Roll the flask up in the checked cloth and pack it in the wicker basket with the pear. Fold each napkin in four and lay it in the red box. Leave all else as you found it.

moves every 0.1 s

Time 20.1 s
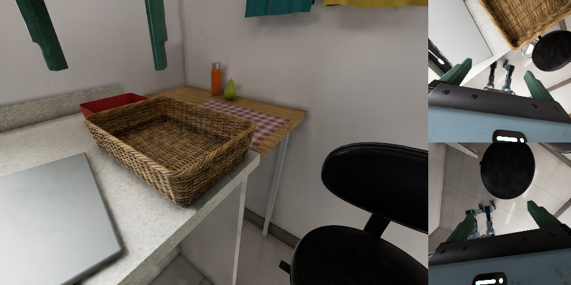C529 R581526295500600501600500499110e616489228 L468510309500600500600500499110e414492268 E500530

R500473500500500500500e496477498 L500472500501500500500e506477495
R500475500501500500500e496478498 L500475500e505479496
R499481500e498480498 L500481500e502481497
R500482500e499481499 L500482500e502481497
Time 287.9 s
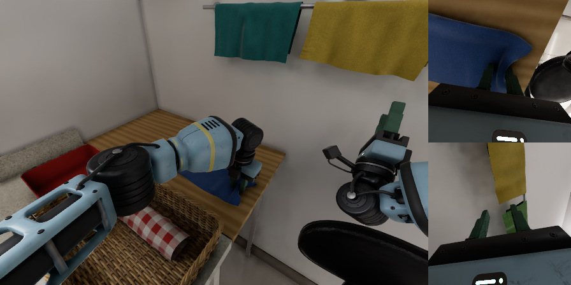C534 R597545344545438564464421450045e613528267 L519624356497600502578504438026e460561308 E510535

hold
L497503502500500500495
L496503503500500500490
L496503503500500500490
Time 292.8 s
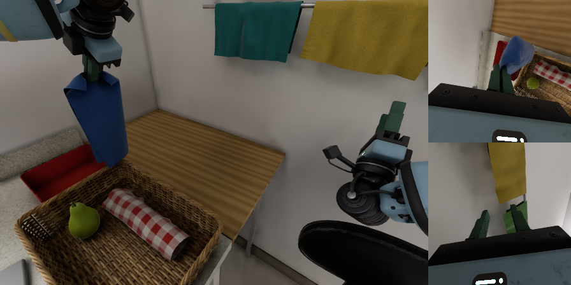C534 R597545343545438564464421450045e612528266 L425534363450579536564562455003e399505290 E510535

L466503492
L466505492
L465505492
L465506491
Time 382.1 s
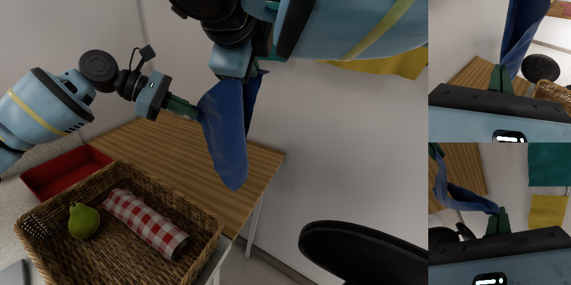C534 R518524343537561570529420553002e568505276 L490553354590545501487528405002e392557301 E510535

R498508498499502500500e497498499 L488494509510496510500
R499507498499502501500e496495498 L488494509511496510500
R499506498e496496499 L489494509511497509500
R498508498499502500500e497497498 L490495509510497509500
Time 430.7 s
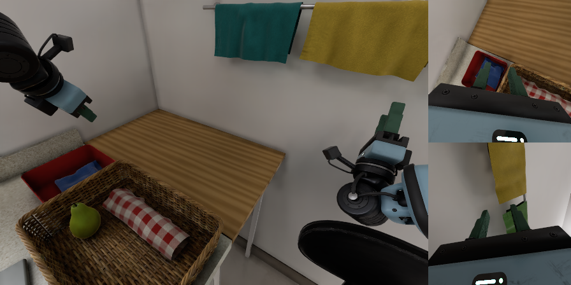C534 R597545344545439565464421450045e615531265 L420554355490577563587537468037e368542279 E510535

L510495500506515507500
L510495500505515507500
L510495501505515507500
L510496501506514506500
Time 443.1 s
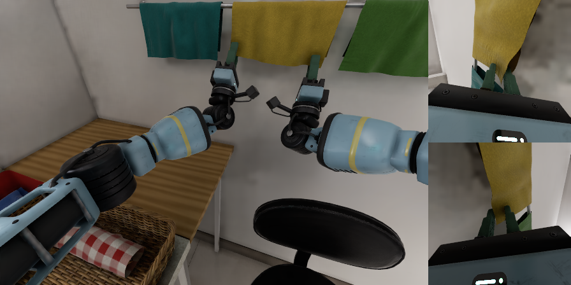C534 R567527384525429566475429434022e588541284 L516523402525429566525571566017e448562311 E510535

hold
hold
R500500500500500500490 L500500500500500500491
R500500500500500500490
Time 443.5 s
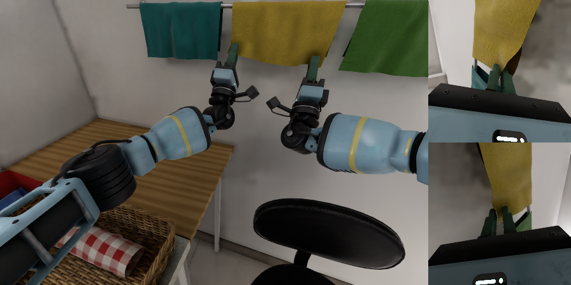C534 R567527384525429566475429434012e589541284 L516523402525429566525571566006e448562311 E510535

R500500500500500500496 L500500500500500500503
hold
hold
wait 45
R500500500500500500495 L500500500500500500495
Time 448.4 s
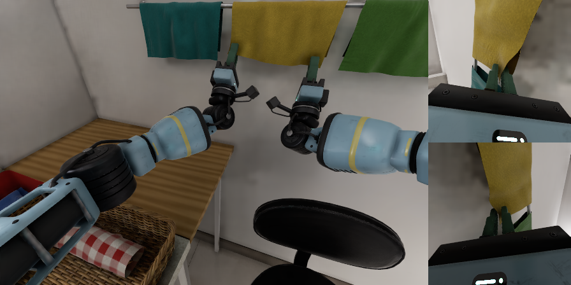C534 R567527384525429566475429434010e589541284 L516523402525429566525571566008e448562311 E510535

R500500500500500500495
R500499500500500500495
hold
R500500500
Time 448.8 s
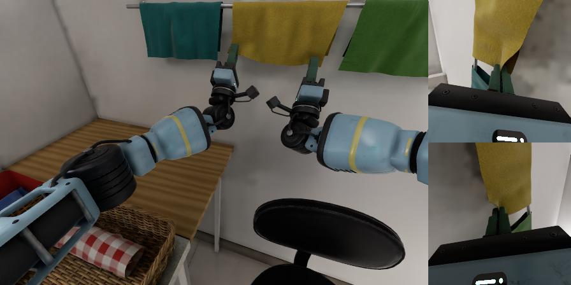C534 R567527384525429566475429434002e589540284 L516523402525429566525571566002e448562311 E510535

hold
hold
hold
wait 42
L500500501
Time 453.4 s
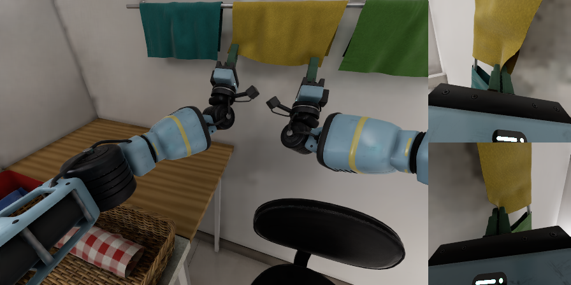C534 R567527384525429566475429434002e589541284 L516523402525429566525571566002e448562311 E510535

hold
hold
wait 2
L500499500
hold
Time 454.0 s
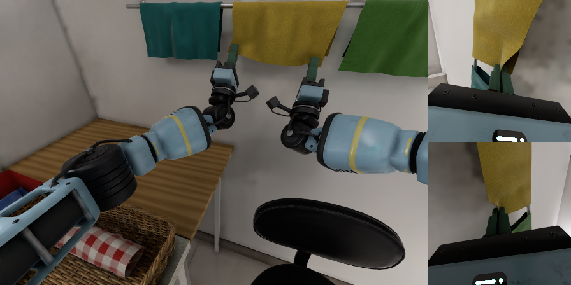C534 R567527384525429566475429434002e589541284 L516523402525429566525571566002e449562311 E510535

hold
hold
R500499499 L500500498499500500500
R499498497499500501500 L499501497
R498498494498500501500e504491497 L497501495498500501500
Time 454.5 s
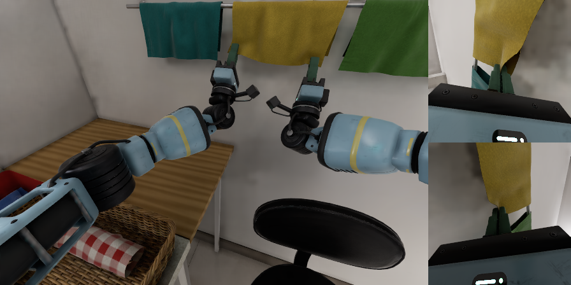C534 R567527383525430567475429434002e589540283 L516523402525430567525571566002e447563311 E510535

R497497491497500501500 L496501492497500501500
R496496490497500501500 L496501490497500501500
R496497490497500501500 L497501490497500501500
R497497489497500501500 L497500490497500501500
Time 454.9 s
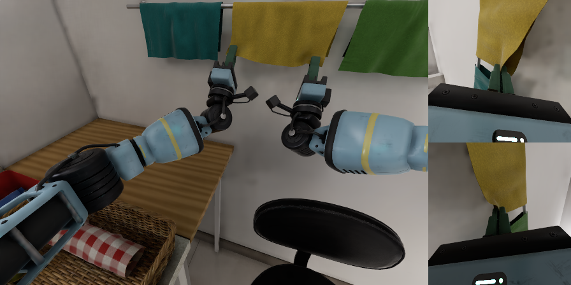C534 R565526380526433570477426437002e592536282 L514524398526433570524574563002e440565311 E510535

R497497489497500501500 L496500490497500501500
R497497490497500501500 L496501491497500502500
R497496491497500501500 L497501491497500502500
R498498493498500501500 L497500493
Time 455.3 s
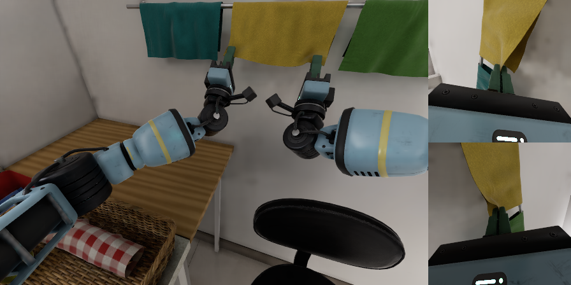C534 R563524375527438573478422442002e596533279 L513524394527438573522578559002e434567311 E510535

R499499496 L498500496499500500500
hold
hold
hold
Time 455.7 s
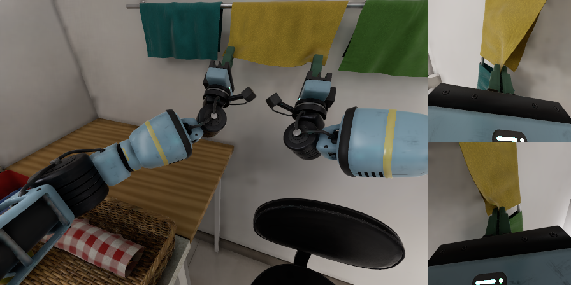C534 R563524374528438574478421442002e596532279 L512524393527438574521579558002e433568311 E510535

L501500499
hold
hold
hold
hold
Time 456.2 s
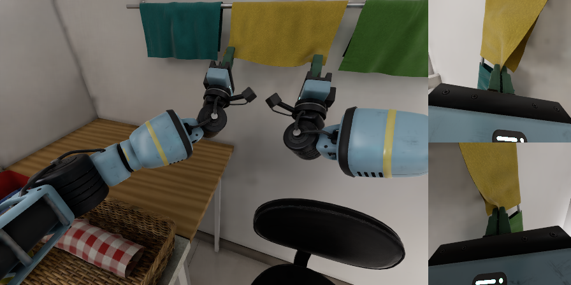C534 R563524374528438574478421442002e596533279 L512524392527438574522579558002e433568311 E510535

R499499497498500501500 L499498498499500501500
R498496493497500501500 L498496494497500501500
R496492489496500501500e505487494 L496492490495500501500
R495490485494500502500 L494491486494500502500
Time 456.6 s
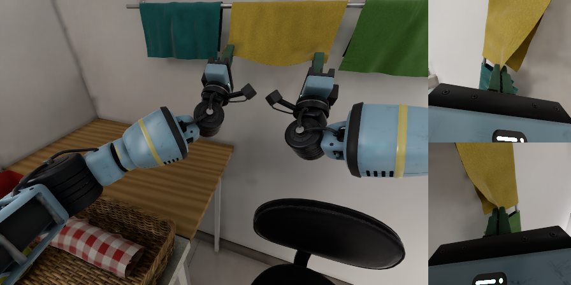C534 R562522370528443577480418446002e598530277 L511522389528443577520582554002e430568311 E510535

R494489483492500503500 L493489484493500503500
R494488483491500503500 L493489484491500503500
R494488484491500503500 L494488484491500503500e483483500
R494489484491500504500 L495488484491500503500
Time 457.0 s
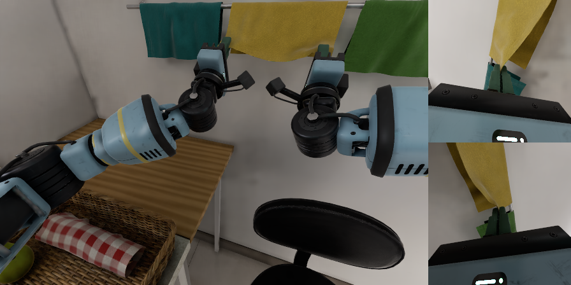C534 R559517363531455584484411458002e602523273 L508517382531454583516589543002e422563311 E510535

R495488485491501504500 L495489484491500503500
R495488485490501503500 L495490485491500504500
R494486485490500503500 L495487485490500504500
R495485486490500504500e502482489 L494486486489500504500e494488500
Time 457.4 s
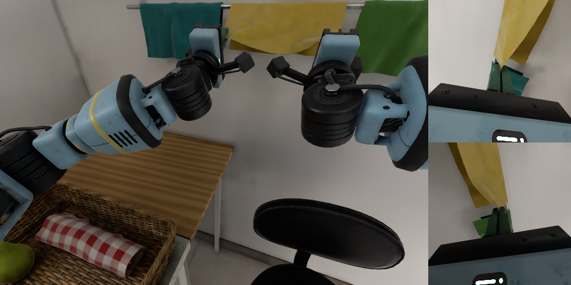C534 R557511356533470589489405472002e604517269 L506511375533469589511595529002e417555311 E510535

R495485486489500504500 L495485486489500504500e492475499
R495485486488500504500 L495486486489500503500e491468498
R495486486489500504500 L494485486489500503500
R495490486488500504500 L496490486488500504500
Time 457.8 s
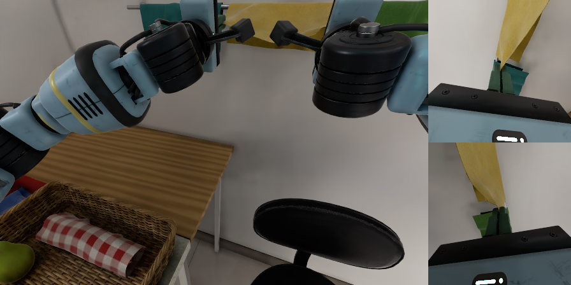C534 R554505350535488593495401489002e604510264 L503506369534486593505599513002e414545310 E510535

R495493486488500504500 L495492487489500505500
R495497485489500504500 L496496486489501504500
R494501484489501505500 L495499486489501504500
R493503483489502505500 L494502485489500504500
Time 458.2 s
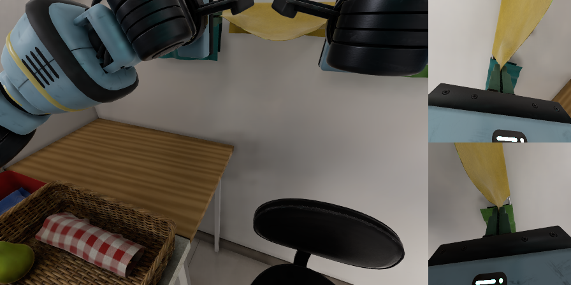C534 R552504343535507593503400506002e603506262 L501504363535504593498600496002e413537309 E510535

R492504482489502504500 L494504485489501504500
R492505482489502504500 L494505486489502504500
R492505483489502504500e492491498 L493504487489502504500
R491505485489503504500 L493505487489502504500
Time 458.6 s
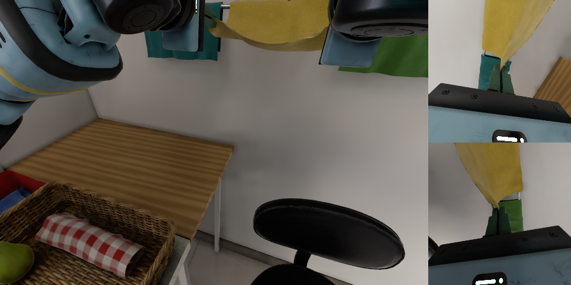C534 R548506335537524590509403522002e600502261 L498506357537522590492598480002e411533308 E510535

R490506486489503504500 L493506489489503505500
R488507487490503504500 L492506492489503505500
R484509489490503505500 L488509495489503504500
R480511491490503505500 L484512497489503504500
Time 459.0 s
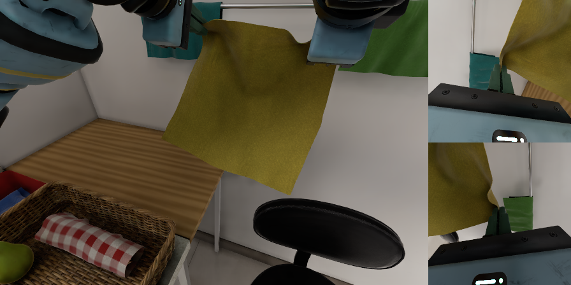C534 R541510329539541583517409537002e594500263 L493509353539539584484592465002e408531306 E510535

R477513493491504504500 L479514499490504505500
R476514495492504504500e475492506 L476515501490504505500e481502493
R477514499493504504500e475489502 L477515504491504504500
R480512502494504503500e477494504 L480513505493504504500
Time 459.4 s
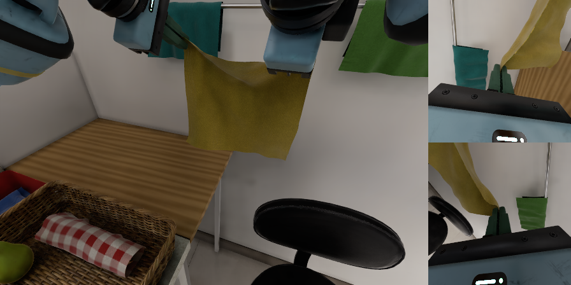C534 R533515328541551576524414545002e584497266 L485515354540551576476586455002e401532304 E510535

R481512505494503503500e479499507 L482513506494504503500
R482513506495503503500e479498505 L483513507495503503500
R482512506496503503500e478495502 L484512508496503503500
R481512505496503502500e478499504 L484513510496503503500
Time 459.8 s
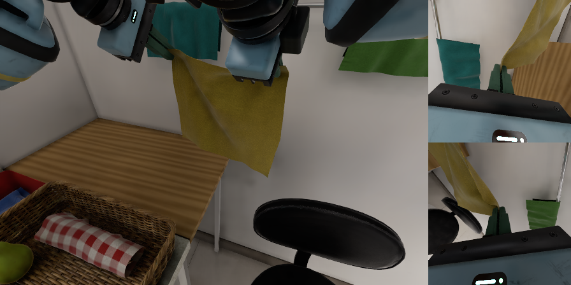C534 R523521330542559569531419550002e574496268 L476521357542560568469580449002e395535302 E510535

R480511505496503502500e478503507 L484511511496503502500
R481513506496503502500 L484512512496503502500
R482512507498503502500 L486512513498503501500
R483512506499503501500 L488512513499503501500
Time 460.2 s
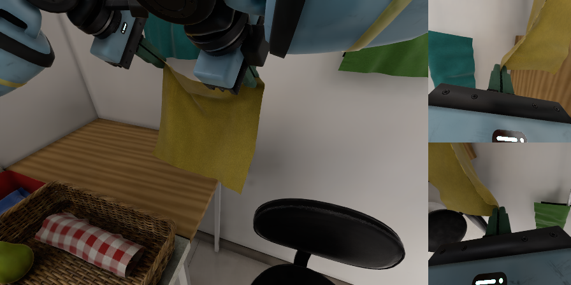C534 R515527333543564564536423553002e564498272 L470527363544564564464577447002e392539300 E510535

R486508504499502501500 L491507511
R491505503 L494504507
L497502503
R500501500
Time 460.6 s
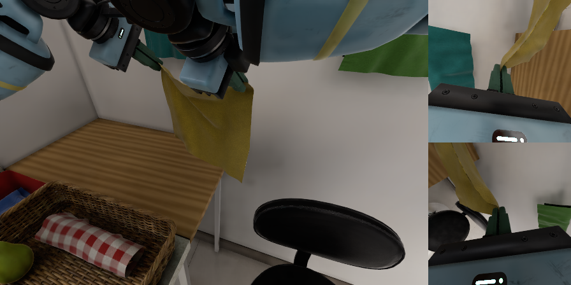C534 R512529334544564563537423553002e560500273 L467528365544564563464577448002e391540300 E510535

hold
hold
hold
hold
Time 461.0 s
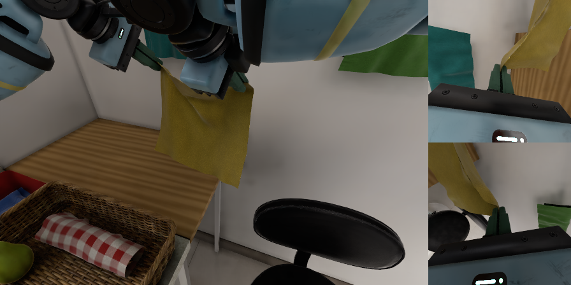C534 R512529334544564563537423553002e560500273 L467528365544564563464577448002e391540300 E510535

hold
hold
L500500500499501500500
B500500501
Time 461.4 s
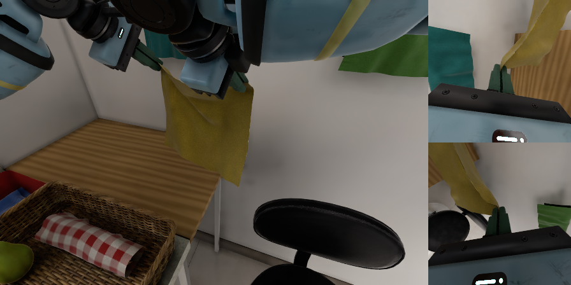C534 R512529334544564563537423553002e560500273 L467528365544564562463577447002e391540300 E510535

L500500500500500500500 B500500509
B500500525
B500500543
B500500555
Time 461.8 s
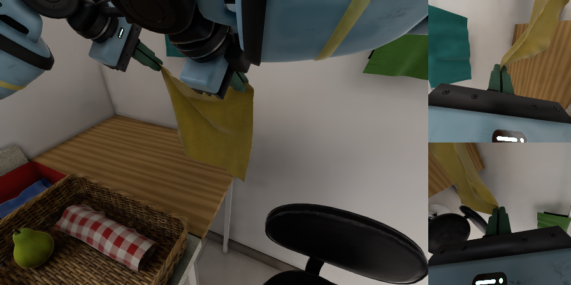C534 R512529334544564563537423553002e561500272 L467528365544564563463577447002e393540302 E510535

B500500558
B500500554
B500500543
B500500526
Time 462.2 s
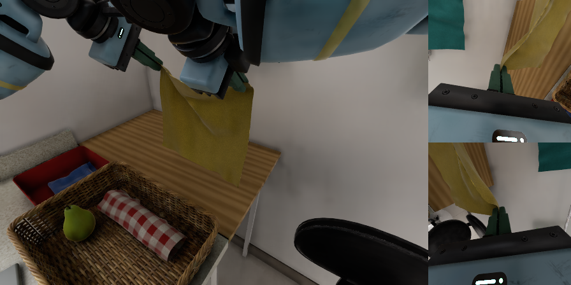C534 R512529334544564563537423553002e560500273 L467528365544564563463577447002e391540300 E510535

hold
hold
hold
hold
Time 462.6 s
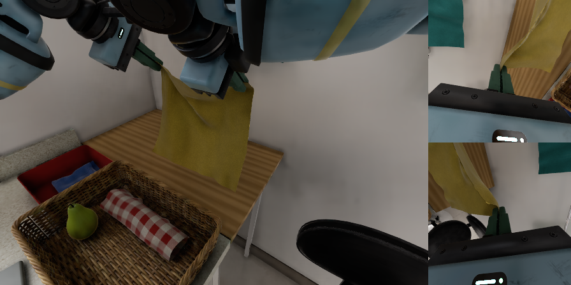C534 R512529334544564563537423553002e560500273 L467528365544564563463577447002e391540300 E510535

R499500500
hold
hold
hold
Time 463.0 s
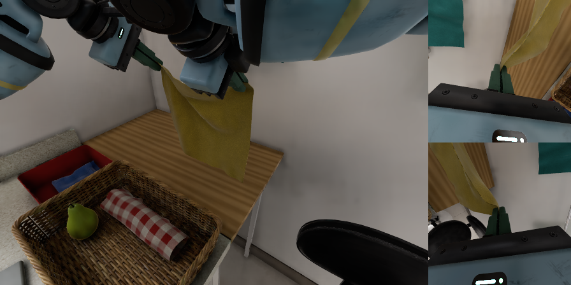C534 R512529334544564563537423553002e560500273 L467528365544564563463577447002e391540300 E510535

hold
R500503500 L500503500
R500507501 L500507501
R500513502 L500514502
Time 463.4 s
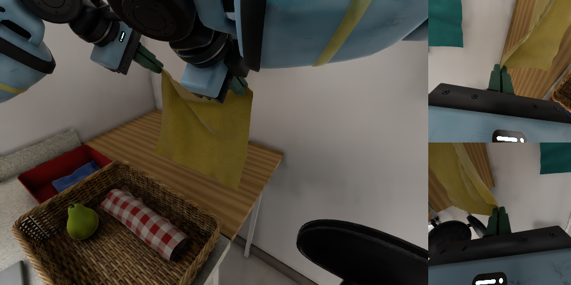C534 R512531335544564563537423553002e560500274 L467530366544564563463577447002e390541300 E510535

R500518503501500500500e500501501 L500519503
R500521503501500499500e499498498 L500521503501500499500
R500521502e500502501 L500521502
R500522502e500507505 L500522502
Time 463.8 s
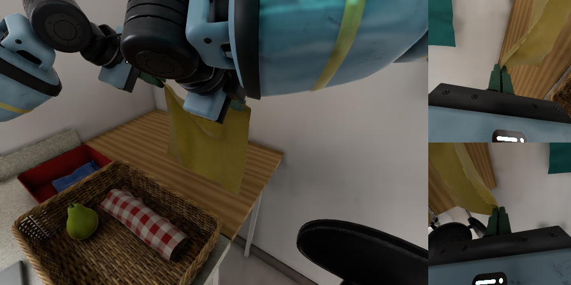C534 R512540336544563563536422552002e560501275 L468540367545563563464577448002e388546299 E510535

R500522503501500500500e500507505 L500521503501500500500
R500523504 L500524504
R500522503 L500522503501500499500
R500521502500499499500 L500521503
